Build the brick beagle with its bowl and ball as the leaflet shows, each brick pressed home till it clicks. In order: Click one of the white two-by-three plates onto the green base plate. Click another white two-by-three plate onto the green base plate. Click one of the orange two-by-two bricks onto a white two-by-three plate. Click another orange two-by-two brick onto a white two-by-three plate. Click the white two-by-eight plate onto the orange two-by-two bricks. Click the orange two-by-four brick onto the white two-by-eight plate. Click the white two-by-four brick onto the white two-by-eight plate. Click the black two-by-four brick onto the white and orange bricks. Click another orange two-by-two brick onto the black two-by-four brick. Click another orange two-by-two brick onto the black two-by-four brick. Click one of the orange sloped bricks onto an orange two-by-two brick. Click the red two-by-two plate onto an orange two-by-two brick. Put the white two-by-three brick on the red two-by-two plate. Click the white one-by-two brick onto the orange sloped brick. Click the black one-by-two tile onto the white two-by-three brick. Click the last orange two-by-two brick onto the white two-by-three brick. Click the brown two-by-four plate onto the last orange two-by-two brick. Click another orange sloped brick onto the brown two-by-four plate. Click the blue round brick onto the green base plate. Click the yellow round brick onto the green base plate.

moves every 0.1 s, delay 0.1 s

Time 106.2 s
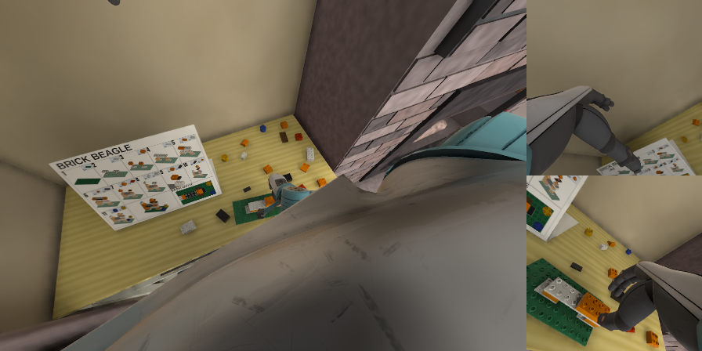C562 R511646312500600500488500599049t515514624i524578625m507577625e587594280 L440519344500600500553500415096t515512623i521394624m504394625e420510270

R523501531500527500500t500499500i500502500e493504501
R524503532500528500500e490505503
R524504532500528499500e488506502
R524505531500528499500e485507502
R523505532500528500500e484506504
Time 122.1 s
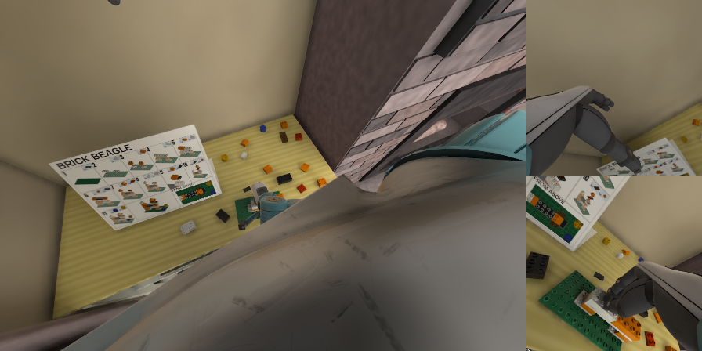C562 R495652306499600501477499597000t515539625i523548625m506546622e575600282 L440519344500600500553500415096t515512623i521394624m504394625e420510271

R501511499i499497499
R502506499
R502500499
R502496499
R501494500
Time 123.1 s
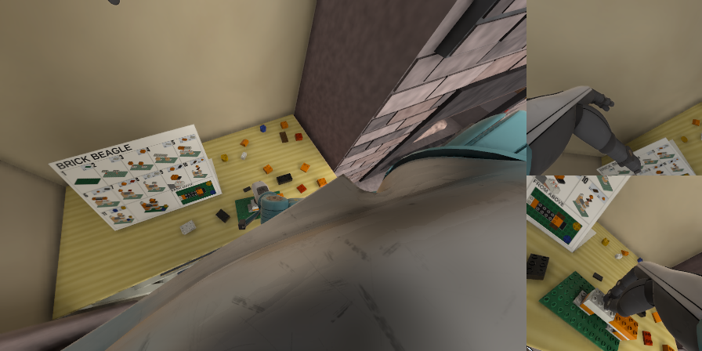C562 R495649305499600500477500597000t515540625i523547625m506548624e575600282 L440519344500600500553500415096t515512623i521394624m504394625e420510270

hold
Rt500504499i500501500m500501501
hold
Rt500503499i500502501m500501501
Ri501502500
Ri501502500
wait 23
Ri501503501
hold
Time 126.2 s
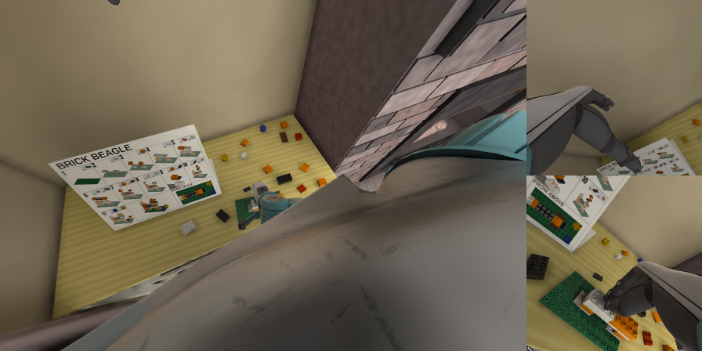C562 R495649305499600500477500597000t515540625i524548625m506549625e575600282 L440519344500600500553500415096t515512623i521394624m504394625e420510270

Ri501502500
Rt499503499
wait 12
Rt500503499
hold
Ri500502500
hold
hold
Rt500504499
hold
hold
hold
hold
hold
R500499500t500501499i502508502m500502500
Rt499490501i503514503m501514502
R500498501t499476500i502527502m501528502
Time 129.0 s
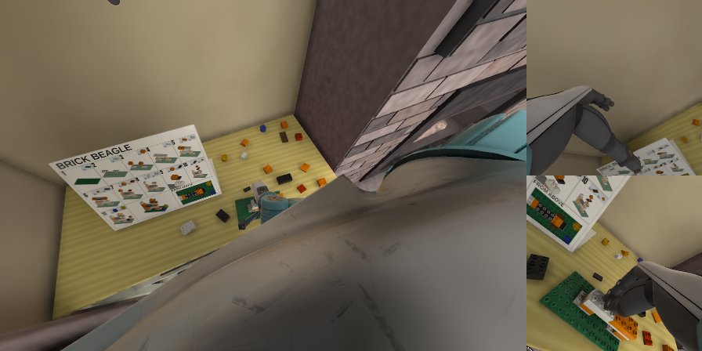C562 R495649305499600500477500597000t515539624i524550625m506550625e575600282 L440519344500600500553500415096t515512623i521394624m504394625e420510270

R500497501t500472500i501531500m500529500
R502495502i500523498m499521499
R505492506i499513498
R513492516500498500500
R521494526500497500500t500499500i499501499
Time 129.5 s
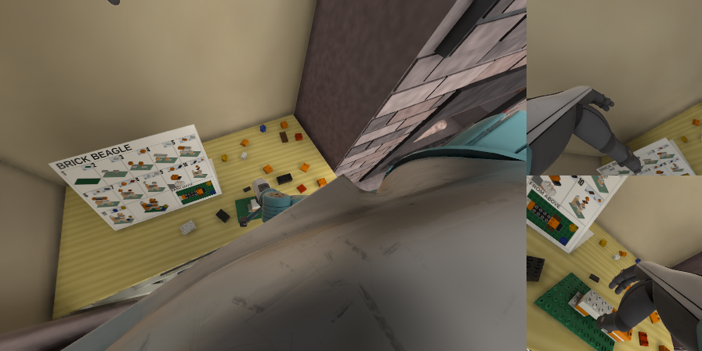C562 R497646307499600500476500597056t515511625i525582626m506582626e576599283 L440519344500600500553500415096t515512623i521394624m504394625e420510271

R528499533500497500500
R531503537500497500500e530474524
R531507538500496500500
R530511538500496500500
R527514533500497500500
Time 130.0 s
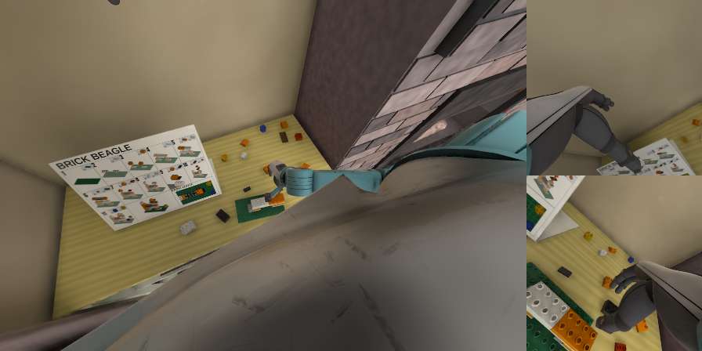C562 R512648326499600500470500595057t515511625i524582625m506582626e591587294 L440519344500600500553500415096t515512623i521394624m504394625e420510270

R523515527500498500500
R515515518
R508513510500499500500
R503509504
R501504501
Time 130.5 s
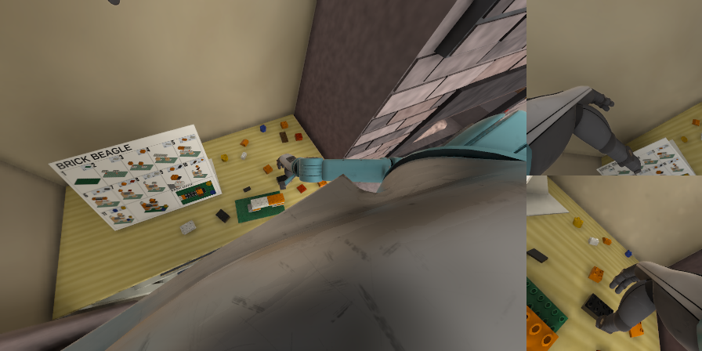C562 R521655337499600500467500594057t515511625i524582625m506582626e597581298 L440519344500600500553500415096t515512623i521394624m504394625e420510270

R500502499
hold
hold
hold
R500506500t501505500i500495500m500495500
R501512500500501500500
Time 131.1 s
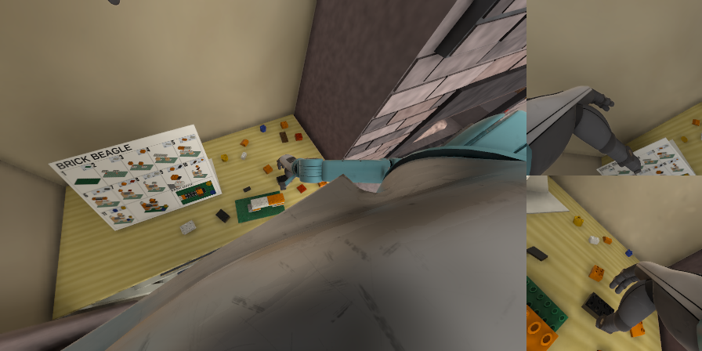C562 R521656337499600500467500594057t515511625i524582625m506582626e596581297 L440519344500600500553500415096t515512623i521394624m504394625e420510270

R502515499t500505500i500495500m500495500
R501515499t500504500i500495500m500495500
R501513500t500504500i500495500m500494500
R501509500t500504500i500495500m500494500
R500506500t500504500i500495500m500494500
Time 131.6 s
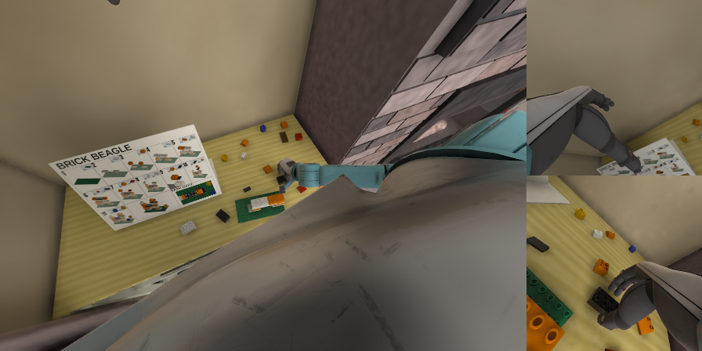C562 R522663337500600500468500595042t515517625i524574625m506575626e594584295 L440519344500600500553500415096t515512623i521394624m504394625e420510270

R499503500t500505500i500496500m500494500
Rt500505500i500496500m500494500
Rt500505500i500496500m500494500
Rt500502500i500496501m500497500
Rt500500499i500495500m500500499
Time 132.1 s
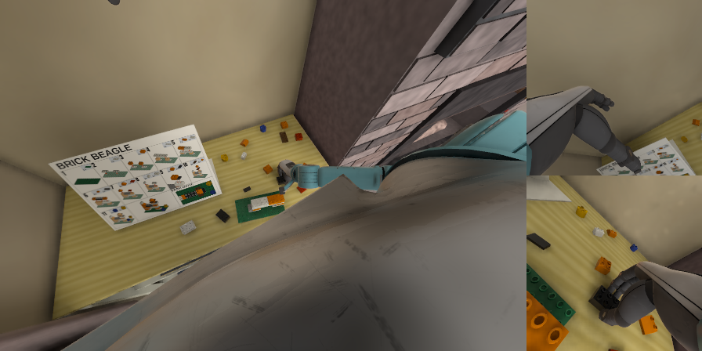C562 R522665336499600500468500595030t515523625i524568625m506567626e594585295 L440519344500600500553500415096t515512623i521394624m504394625e420510270

R501501500t500503499i500499500m500497499
Rt500511498i499498499m500494498
R500499500t501518496i499495498m500491497
R500494500t502522494i499492497m500490496
R499487499t501520495e504494505
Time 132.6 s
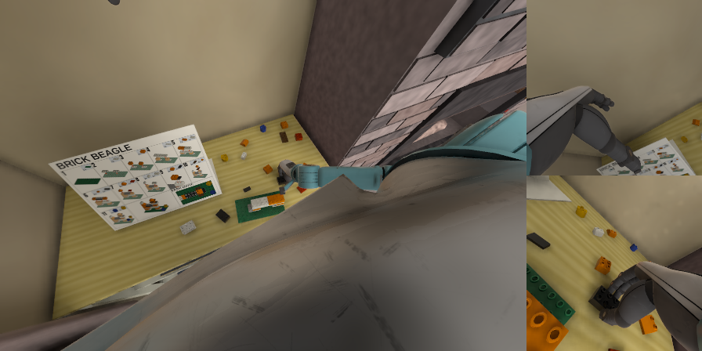C562 R522665336499600500468500595027t515524624i524566625m506565626e594585295 L440519344500600500553500415096t515512623i521394624m504394625e420510270

R494477491500501500500e504494504
R487470481500502500500e502498500
R481469471500503500500
R477471465500503500500
R475475462500503500500
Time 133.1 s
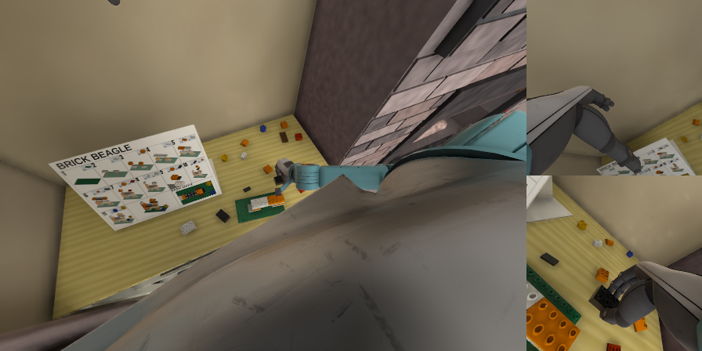C562 R517652329499600500470500595026t515524624i524566625m507565626e595584295 L440519344500600500553500415096t515512623i521394624m504394625e420510270

R474480461500503499500
R476487464500503499500
R481494470500503500500e479517485
R488504482
R494511493
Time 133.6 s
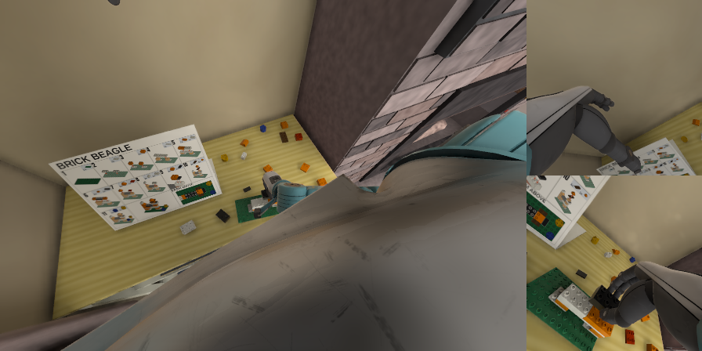C562 R504643310500600500476500597026t515524624i524566625m507565626e585595285 L440519344500600500553500415096t515512623i521394624m504394625e420510271

R499511498499500500500
R500506499
R500502500
R500501500
hold
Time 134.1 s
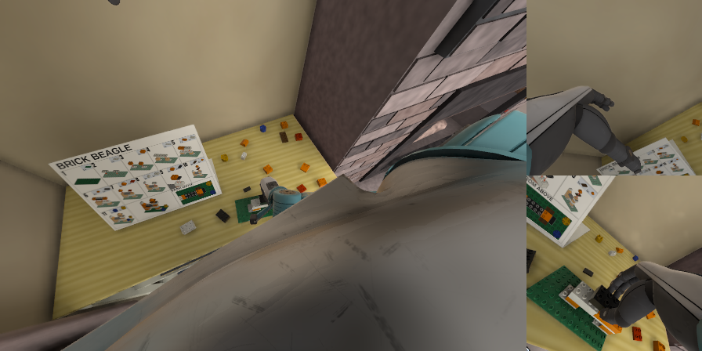C562 R503647308500600500476500597026t515524624i524566625m507565626e583596284 L440519344500600500553500415096t515512623i521394624m504394625e420510270

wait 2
R500503500t502519495
R500507500
R500506501
R500503502
R500502502
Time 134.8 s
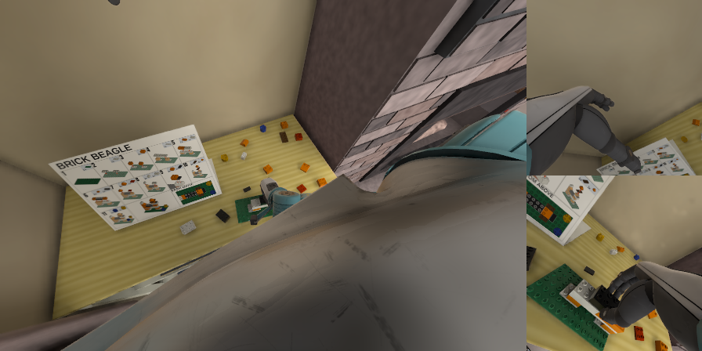C562 R503649308500600500476500597026t516524624i524566625m507565625e583596283 L440519344500600500553500415096t515512623i521394624m504394625e420510270

R500503502
R500502501
R499501499500499500500
R500502499500500500500
R501502499500502500500
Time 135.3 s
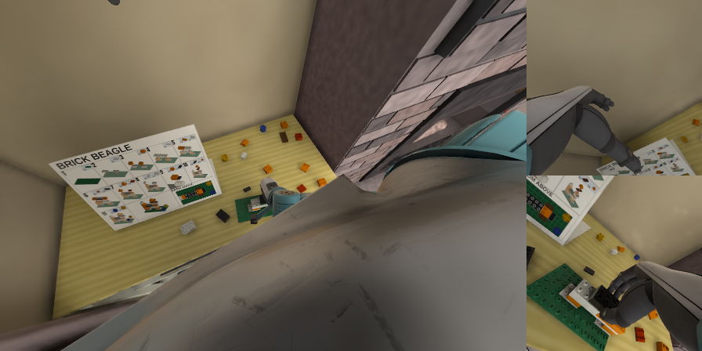C562 R503650308500600500476500597026t516524624i524566625m507565625e583596283 L440519344500600500553500415096t515512623i521394624m504394625e420510270

R501502500
R501502501500500500500
R501502501500499500500
hold
hold
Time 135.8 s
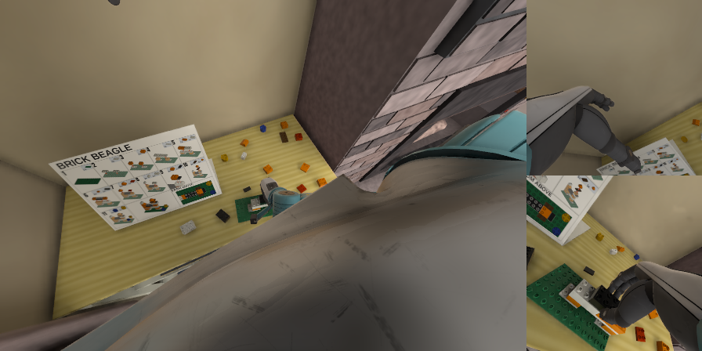C562 R503650309499600500477500597026t516524624i524565625m507565625e583596283 L440519344500600500553500415096t515512623i521394624m504394625e420510271

R501504500t503529491i498488497m498486495
R500505499t504535487i497485495m498483493
R500508499
R501511500i498485495
R502513500t504535487m500483493
R502513500
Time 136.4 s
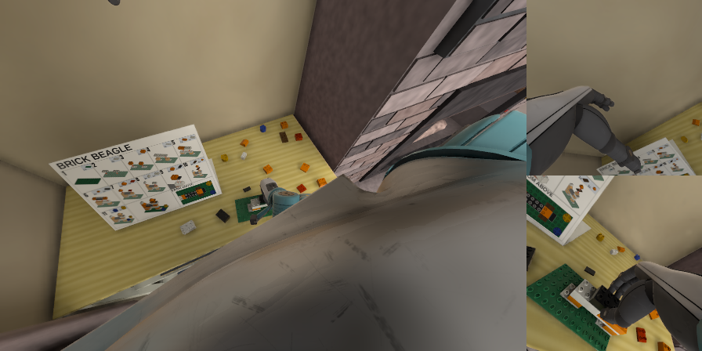C562 R502651309499600500476500597025t515525624i523565625m505565625e583596283 L440519344500600500553500415096t515512623i521394624m504394625e420510271

hold
hold
R501506500
R501502499
R501501500
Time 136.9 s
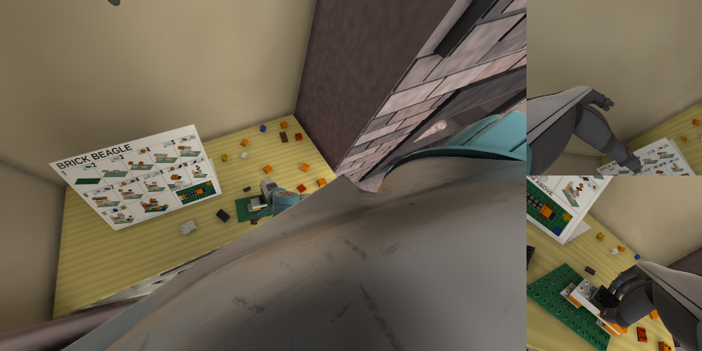C562 R503651309499600500477500597025t515525624i524565625m506565625e583596283 L440519344500600500553500415096t515512623i521394624m504394625e420510271

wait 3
R501501500t502527491i498488496m499486494
R501500500t501510498i499496499m500495498
Rt500499500i500501500m500501500
R500498500t500499500i500501500m500501500
R500493500t500498500i500502500m500502500
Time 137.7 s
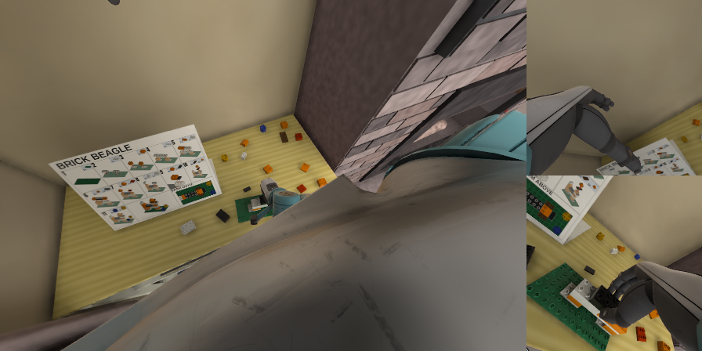C562 R503650308499600500477500597029t515523625i524567625m507566625e583596283 L440519344500600500553500415096t515512623i521394624m504394625e420510270

R500488501t500498500i500502500m500502500
R500481504500499500500t500496500i500506500m500506500e501497509
R500477509500497500500t500492500i500511500m500511500e502495514
R500484523500494500500t500490500i500513501m500513500e505490521
R500494537500490500500i500509500
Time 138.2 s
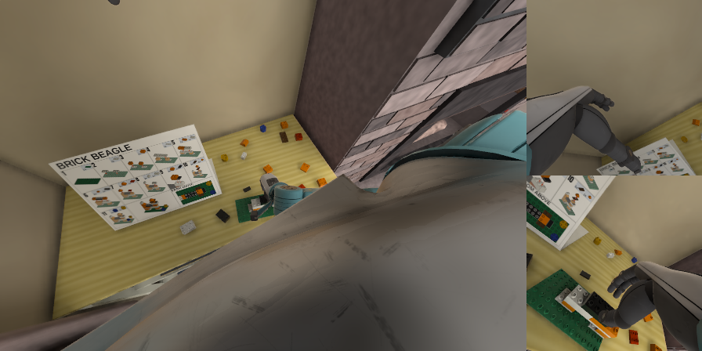C562 R503643310499600500475500597040t515518625i524573625m507573626e584595286 L440519344500600500553500415096t515512623i521394624m504394625e420510271

R500505545500488500500t500496500
R500512548500488500500
R500517548500488500500
R500519546500488500500
R501519540500489501500
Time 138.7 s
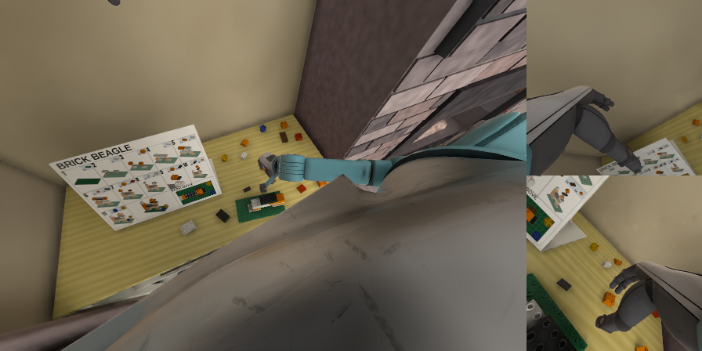C562 R503647336500600499453501588056t515511625i524582625m507582626e586586302 L440519344500600500553500415096t515512623i521394624m504394625e420510270

R501517533501491501500
R500514522501494500500
R500512512500497500500
R500509504
R500505500
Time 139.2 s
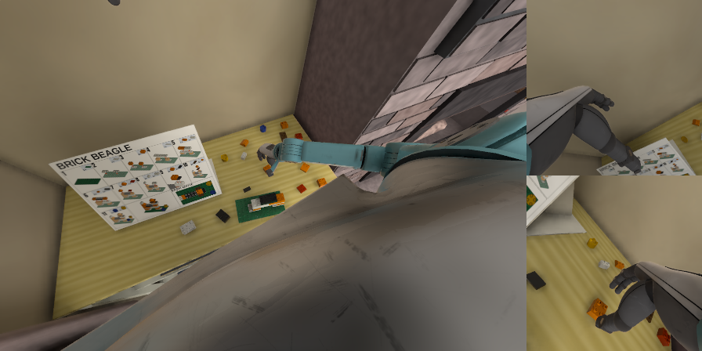C562 R503655349500600500443500582056t515511625i524582625m507582626e584585307 L440519344500600500553500415096t515512623i521394624m504394625e420510270

R500502499
hold
hold
R501507500t500506500i500495500m500495500
R502513500500499500500
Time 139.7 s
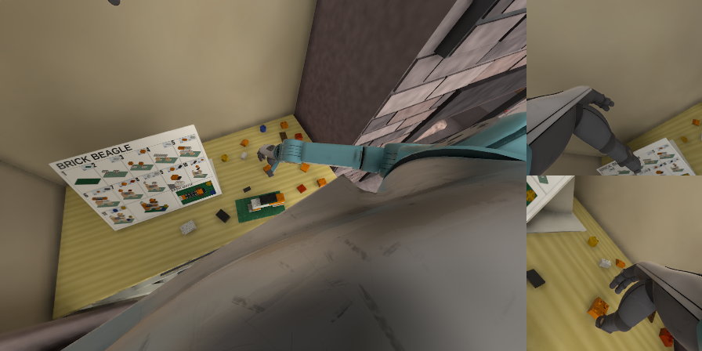C562 R503656349500600500443500582056t515511625i524582625m507582626e583585306 L440519344500600500553500415096t515512623i521394624m504394625e420510270

R502515500t500506500i500495500m500495500
R501514500t500505500i500495500m500494500e496503499
R500513500t500504500i500495500m500495500e496503500
R500510500t500504500i500495500m500494500
R500506500t500504500i500496500m500494500
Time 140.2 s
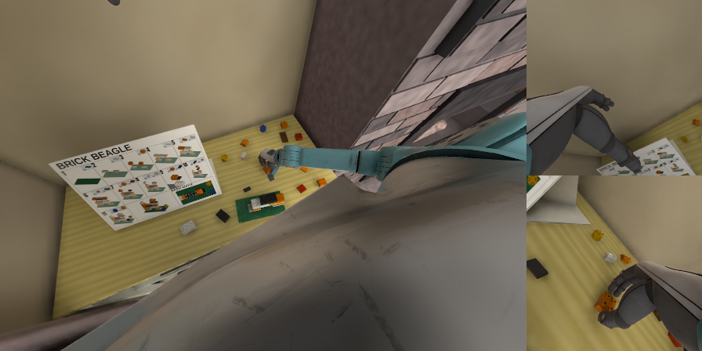C562 R504664349500600500442500582038t515520625i524573625m506572626e581587305 L440519344500600500553500415096t515512623i521394624m504394625e420510270

R500503500t500505500i500496500m500494500
Rt500505500i500496500m500494500
Rt500505500i500496501m500494500
Rt500500499i500496500m500499499
Ri500495500m500500499
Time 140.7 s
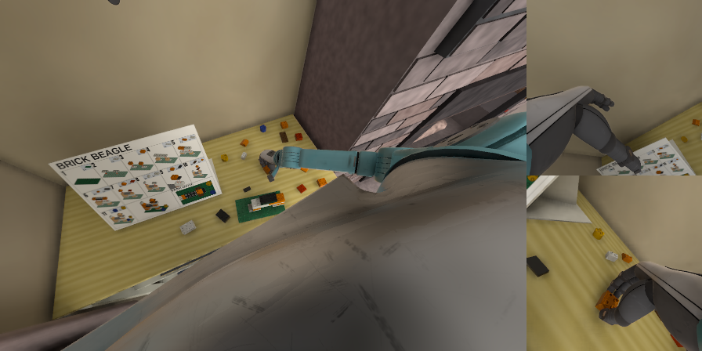C562 R504665349499600500442500582029t516523625i524568626m507567626e581587305 L440519344500600500553500415096t515512623i521394624m504394625e420510270

Rt500508498i499497499m500495498
Rt501520496i499493498m499490497
Rt503530491i498489496m499486495
R500495500t503532490i498486496m499485494
R500488498t503530490
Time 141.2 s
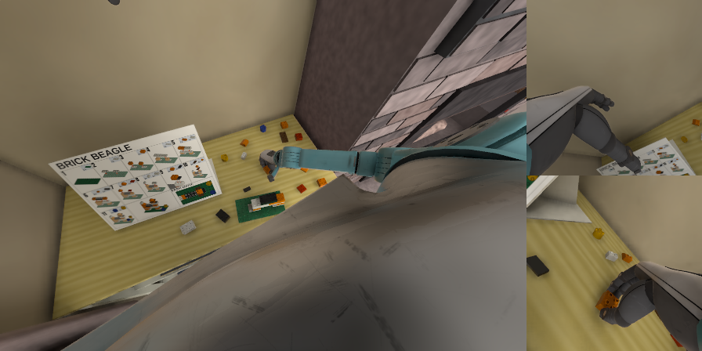C562 R504665349500600500442500582026t516525624i524566625m506566625e581587305 L440519344500600500553500415096t515512623i521394624m504394625e420510270

R503479490500503500500
R507474480500506500500
R510472469500509500500
R511472461500511500500
R512473458500512500500
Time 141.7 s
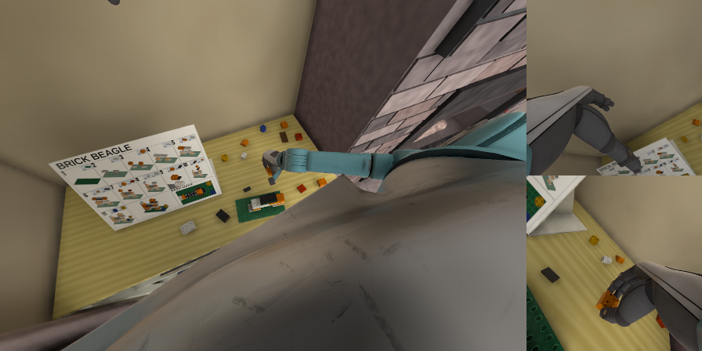C562 R508650336499600500453500588026t516525624i524566626m506566625e590585300 L440519344500600500553500415096t515512623i521394624m504394625e420510270

R513475458500513500500e513500481
R513478457500513499500
R512483459500512499500
R510495465500510500500
R508507474500508500500
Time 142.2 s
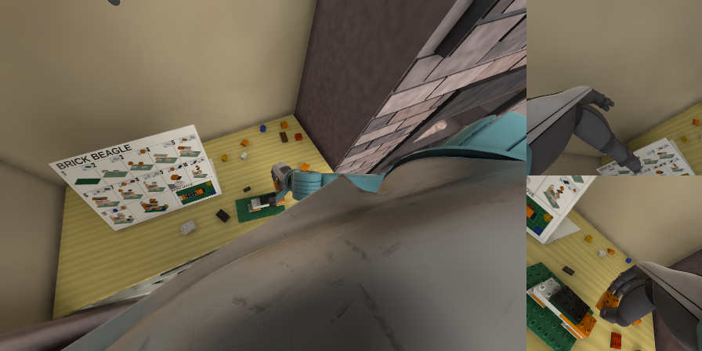C562 R514641315499600500473499596026t516525624i524566626m506566625e595587288 L440519344500600500553500415096t515512623i521394624m504394625e420510271

R504514485
R501516494499501499500
R500511499
R500505501
R500502500
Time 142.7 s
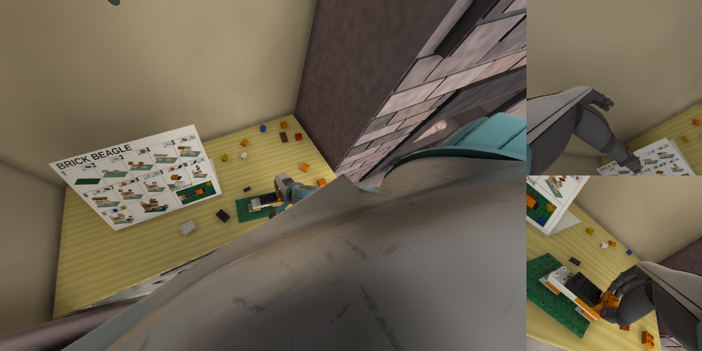C562 R515647311500600500477500597026t516525624i524566626m506566625e594589283 L440519344500600500553500415096t515512623i521394624m504394625e420510270

R500501500t501529490i498486495
hold
hold
hold
R499504499500499500500
